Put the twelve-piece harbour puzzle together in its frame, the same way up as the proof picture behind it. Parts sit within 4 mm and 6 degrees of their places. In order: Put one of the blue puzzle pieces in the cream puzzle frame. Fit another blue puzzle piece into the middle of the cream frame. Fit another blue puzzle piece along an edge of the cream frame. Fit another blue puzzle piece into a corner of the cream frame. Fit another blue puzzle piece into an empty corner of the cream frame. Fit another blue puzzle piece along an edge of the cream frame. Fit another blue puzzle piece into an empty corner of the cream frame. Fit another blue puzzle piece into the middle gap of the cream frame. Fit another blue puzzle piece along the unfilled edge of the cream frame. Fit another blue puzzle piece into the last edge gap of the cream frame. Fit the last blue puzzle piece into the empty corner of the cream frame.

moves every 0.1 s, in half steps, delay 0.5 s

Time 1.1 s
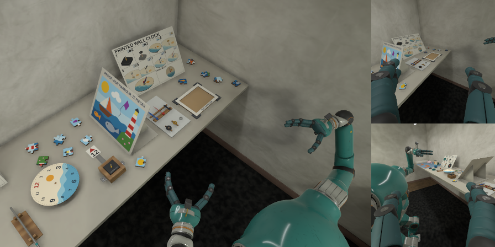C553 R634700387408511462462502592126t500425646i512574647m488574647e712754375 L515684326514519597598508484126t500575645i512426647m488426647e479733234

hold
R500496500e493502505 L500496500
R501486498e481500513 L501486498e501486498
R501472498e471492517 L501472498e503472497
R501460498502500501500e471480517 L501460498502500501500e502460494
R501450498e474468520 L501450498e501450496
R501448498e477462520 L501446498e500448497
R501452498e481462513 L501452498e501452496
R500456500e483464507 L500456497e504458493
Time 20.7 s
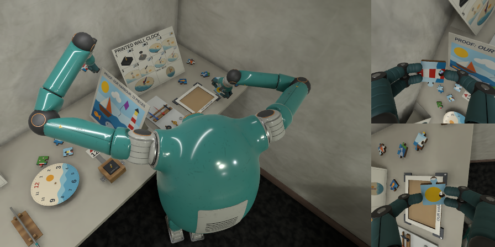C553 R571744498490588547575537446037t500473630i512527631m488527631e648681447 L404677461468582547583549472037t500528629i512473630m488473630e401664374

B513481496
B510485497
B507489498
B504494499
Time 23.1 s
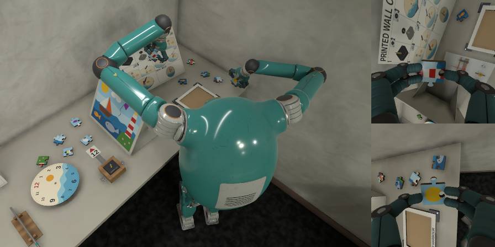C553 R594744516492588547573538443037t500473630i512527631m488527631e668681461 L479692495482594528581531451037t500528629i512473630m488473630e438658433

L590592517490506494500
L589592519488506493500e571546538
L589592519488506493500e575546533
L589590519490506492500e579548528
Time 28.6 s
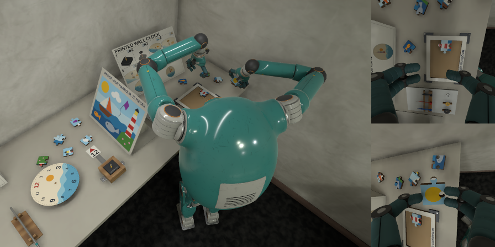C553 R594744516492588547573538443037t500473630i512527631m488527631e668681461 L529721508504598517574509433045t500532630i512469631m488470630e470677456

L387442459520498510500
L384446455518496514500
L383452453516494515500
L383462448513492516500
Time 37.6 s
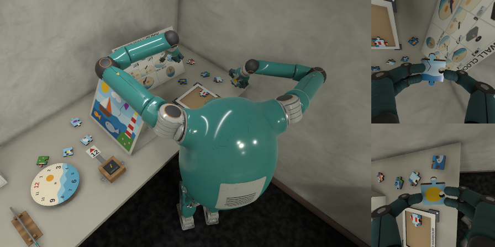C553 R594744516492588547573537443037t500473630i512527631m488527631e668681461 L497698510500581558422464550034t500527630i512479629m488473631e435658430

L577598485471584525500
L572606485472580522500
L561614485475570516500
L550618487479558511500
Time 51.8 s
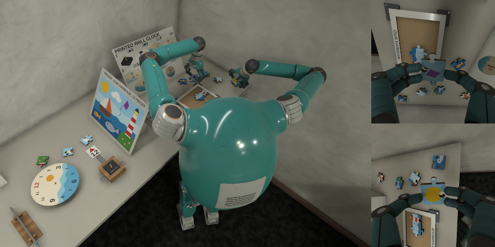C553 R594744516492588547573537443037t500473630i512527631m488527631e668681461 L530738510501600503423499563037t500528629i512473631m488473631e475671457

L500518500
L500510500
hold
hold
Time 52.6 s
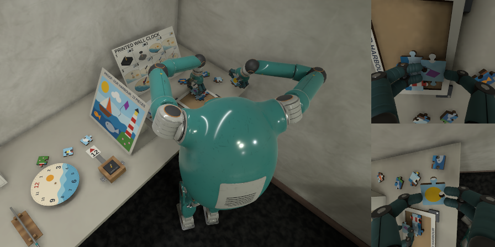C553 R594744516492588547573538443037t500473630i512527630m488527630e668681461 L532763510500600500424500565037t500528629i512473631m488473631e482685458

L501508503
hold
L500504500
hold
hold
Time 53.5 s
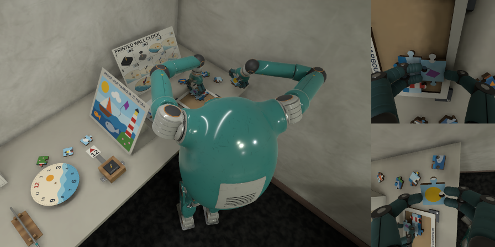C553 R594744516492588547573538443037t500473630i512527630m488527630e668681461 L532765510501600497423503564037t500528629i512473631m488473631e484688458

L499502502t500496498i500504498m500503499
Lt500499500i500501500m500501500
Lt500501500i500499500m500499500
L500496500t500502500i500498500m500498500
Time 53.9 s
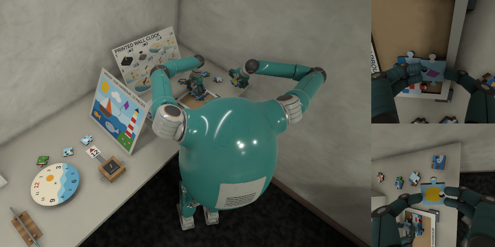C553 R594744516492588547573538443037t500473630i512527630m488527630e668681461 L532765510501600497423503564037t500528629i512473631m488473631e484688458

L500494500t500504500i500496500m500496500
L500486500
L500480500
hold
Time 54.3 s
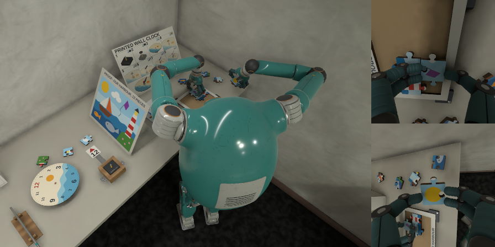C553 R594744516492588547573538443037t500473630i512527630m488527630e668681461 L532766510501600497424503565038t500528630i512473631m488473631e484688458

L500496500
hold
hold
L496466499
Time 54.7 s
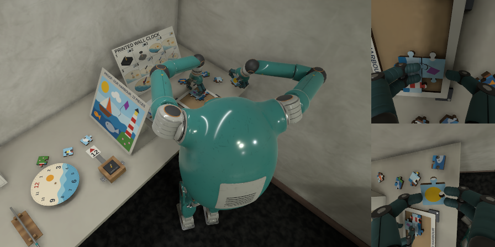C553 R594744516492588547573538443037t500473630i512527630m488527630e668681461 L532764510501600497424503565044t500531629i512470631m488470631e484687458

L493428497503500499500
L480396497507496498500e454434497
L469382492509494499500e442424490
L453376488513492499500e427424478
L442382484519488496500e417430466
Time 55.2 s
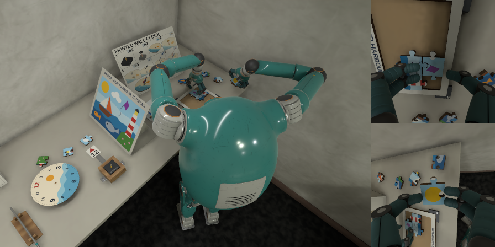C553 R594744516492588547573537443037t500473630i512527630m488527630e668681461 L532762510501600497424503565045t500532629i512469631m488469631e482685458

L428386481520484497500
L421394478522484498500
L412402473525482497500
L407408469525478497500
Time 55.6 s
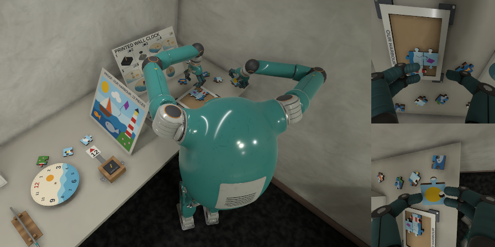C553 R594744516492588547573538443037t500473630i512527630m488527630e668681461 L527739509502600503422500563045t500532629i512469631m488469631e470670456

L403416463524476499500
L398424459525476501500e425460405
L396430453525474501500e431464396
L393436448523472502500e437472390
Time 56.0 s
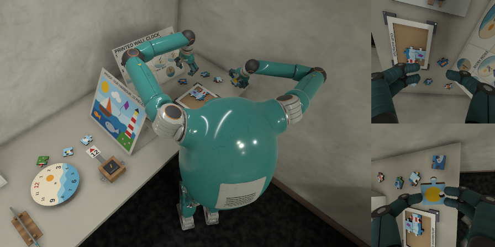C553 R594744516492588547573538443037t500473630i512527630m488527630e668681461 L511714505503598520415491552045t500532629i512469631m488469631e450657443

L390450445520468503500
L390454440518466503500
L390464436515466501500
L389474432512464502500
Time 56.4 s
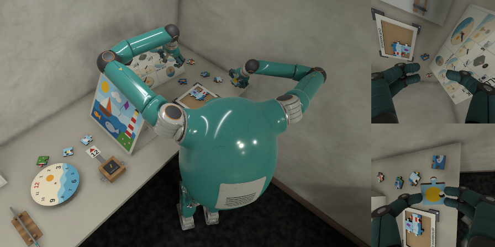C553 R594744516492588547573538443037t500473630i512527630m488527630e668681461 L489696497498592540407483534045t500532629i512469631m488469631e433648422

L391486428506462500500
L392496424503462499500
L395508421497460497500
L398518420494460493500
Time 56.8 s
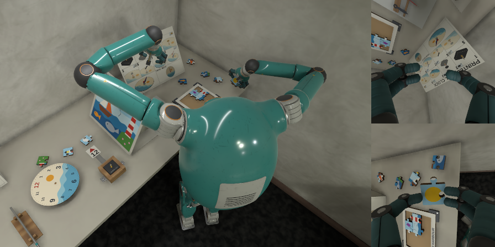C553 R594744516492588547573538443037t500473630i512527630m488527630e668681461 L468686486487585551403479511045t500532629i512469631m488469631e424646404

L400532421489460489500
L404544420486460486500
L412558421485462483500e514506441
L417568421485464479500
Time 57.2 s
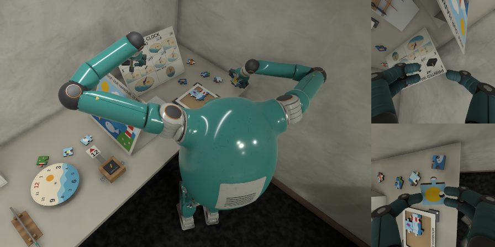C553 R594744516492588547573538443037t500473630i512527630m488527630e668681461 L441682468471582549405479479045t500532629i512469631m488469631e421646373

L424576426485466477500
L429586430483468476500
L435596434483470476500
L443604437486472475500
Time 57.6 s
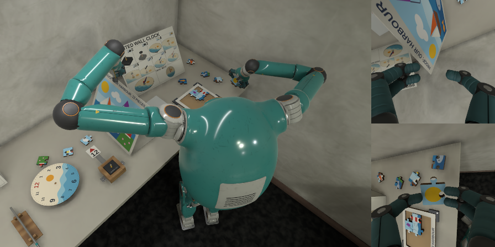C553 R594744516492588547573538443037t500473630i512527630m488527630e668681461 L419690450466588533413484453045t500532629i512469631m488469631e424646357

L451610445488476476500
L457616451489480479500
L465622458492482482500
L472624466495486485500
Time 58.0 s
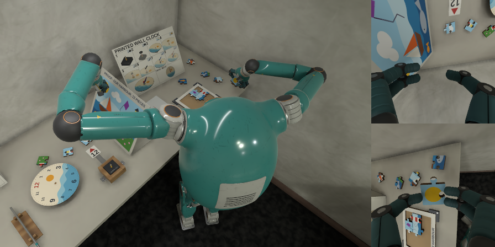C553 R594744516492588547573538443037t500473630i512527630m488527630e668681461 L405705435475595517424491436045t500532629i512469631m488469631e426646351

L481614476495490490500
L489598485498494495500
L495572492499498497500
L497548497
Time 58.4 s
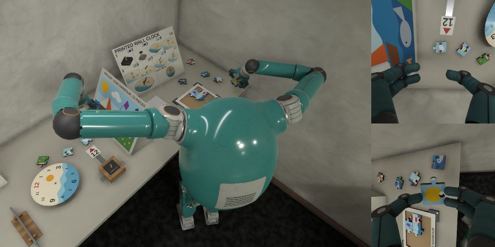C553 R594744516492588547573538443037t500473630i512527630m488527630e668681461 L394730422491600504436497423045t500532629i512469631m488469631e425646354

L500532500
L500520500500498500500
L501510498
hold
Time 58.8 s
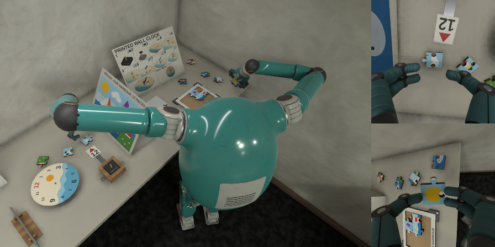C553 R594744516492588547573537443037t500473630i512527630m488527630e668681462 L390756416500600500442500418045t500532629i512469631m488469631e420652366

hold
hold
L499510504503500499500
L498520506505500498500
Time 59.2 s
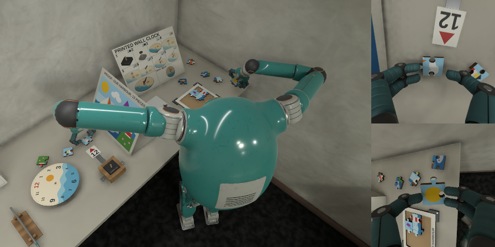C553 R594744516492588547573538443037t500473630i512527630m488527630e668681461 L389762416500600500443500418045t500532629i512469631m488469631e419654369

L499522502
L498518499t500498500i500504500m500504500
L500512500t500497500i500505500m500505500
Lt500494500i500505500m500505500
Lt500499500i500501500m500501500
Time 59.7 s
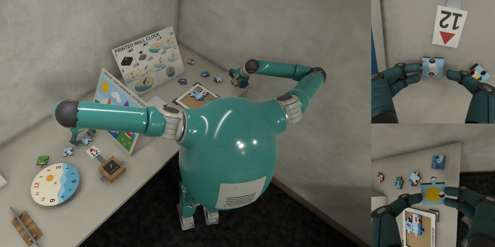C553 R594744516492588547573538443037t500473630i512527630m488527630e668681462 L389764416500600501443501418045t500532629i512469631m488469631e419655370

Lt500498499i500501499m500501499
L500500500t500497499i500502499m500502499
L500496500
L500486500t500497499i500503499
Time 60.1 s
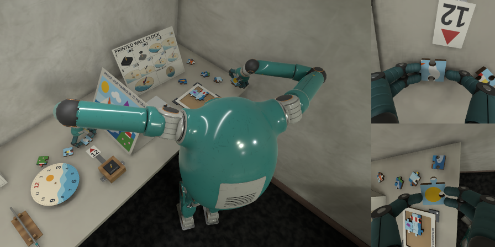C553 R594744516492588547573538443037t500473630i512527630m488527630e668681462 L389768416501600502443502418041t500530629i512472631m488472631e418656372

L500478500i500502500
L500484500
hold
hold
L499466502t500497499i500503499m500503499
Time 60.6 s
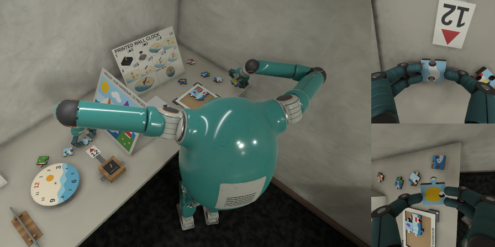C553 R594744516492588547573537443037t500473630i512527630m488527630e668681462 L389767416501600502443502418038t500528630i512473630m488473630e418655371

L500428506501502503500
L501396513503504508500t500496499e518472443
L504380523506506513500i500504499
L505374536507508520500
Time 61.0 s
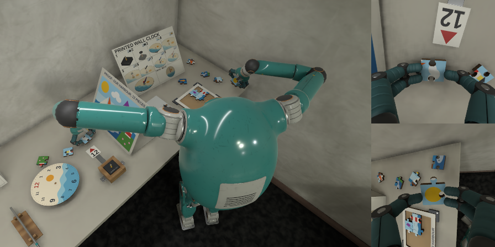C553 R594744516492588547573538443037t500473630i512527630m488527630e668681461 L389764416501600502443502418038t500528629i512473631m488473630e419654370

L509378544509510527500m500504499
L512380558514514531500t500495498
L515386566517516534500t500494498i500505498
L523396575518520537500t500495498i500504498
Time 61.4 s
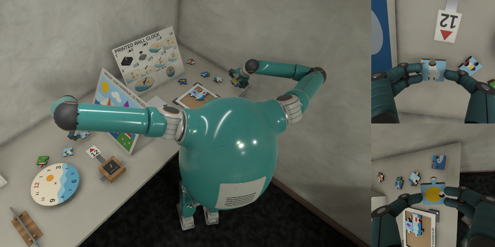C553 R594744516492588547573538443037t500473630i512527630m488527630e668681461 L389747418497600504441502419038t500528630i512473631m488473630e422649359

L528404584520522538500t500496498m500503499
L536412591522524536500
L545420595523526535500
L553430596525526531500i500503499
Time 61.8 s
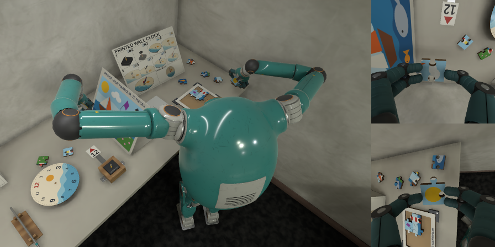C553 R594744516492588547573537443037t500473630i512527630m488527630e668681461 L391723428480597512436496423037t500528630i512474631m488474630e425646353

L561440598523528528500
L570450598520530525500
L578458597518530520500
L589468592516532515500
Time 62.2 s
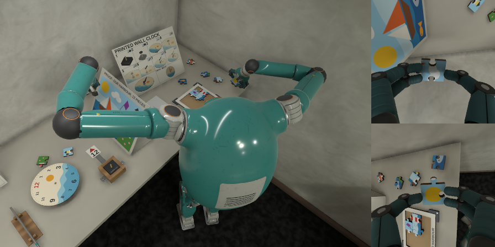C553 R594744516492588547573537443037t500473630i512527630m488527630e668681461 L397699448456583533425486435037t500528630i512474631m488473630e424645356

L595476588512532513500
L599486581507532509500
Re499500502 L606494575502532505500e501502582
L612504567497532503500
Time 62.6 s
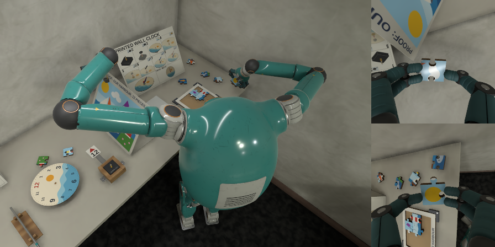C553 R594744516492588547573537443037t500473630i512527630m488527630e668681461 L409688468449568553418480447038t500528630i512474631m488473630e422646364

L617510558493534502500
L618518550485534499500
L619528542480532497500
L620538533475532497500
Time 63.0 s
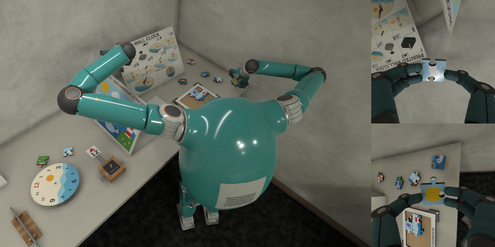C553 R594744516492588547573537443037t500473630i512527630m488527630e668681461 L429682488458558569409475466038t500528630i512474631m488473630e420648381

L621546525472532500500e540500590
L618554517468532500500
L614562510463530501500
L608574503461528502500
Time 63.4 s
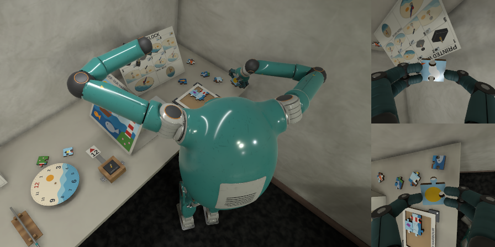C553 R594744516492588547573538443037t500473630i512527630m488527630e668681462 L458685502478564574404473494038t500528630i512474631m488473630e424649405

L601580498459528501500
L595588494458528503500
L588596489460526504500
L578606487462522505500e575544566
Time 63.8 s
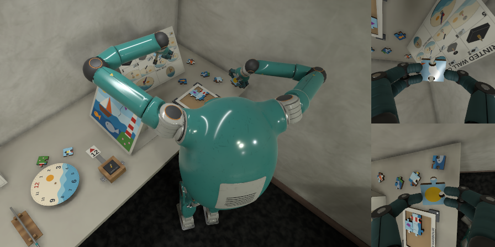C553 R594744516492588547573538443037t500473630i512527630m488527630e668681461 L482694507493577563405475519038t500528630i512474631m488473630e431650420

L567614487466520506500
L556618487470516506500
L546622488474512505500
L531612493483510504500
